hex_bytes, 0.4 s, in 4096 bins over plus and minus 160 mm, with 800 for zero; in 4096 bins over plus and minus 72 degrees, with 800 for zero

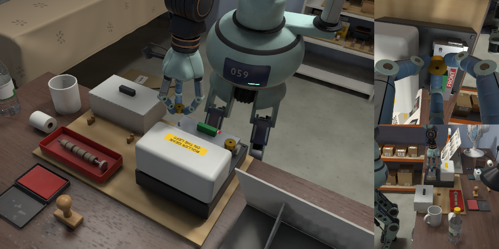R 5 486 629, -4 100 -8, 81 8 58, 21, tips 0 -17 146, 17 10 146, -16 9 146. Base. Camera 648, 3 65 76, 100 -5 0

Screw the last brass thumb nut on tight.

81381F8EA8078027A1F50800800800800800800800800800800800800
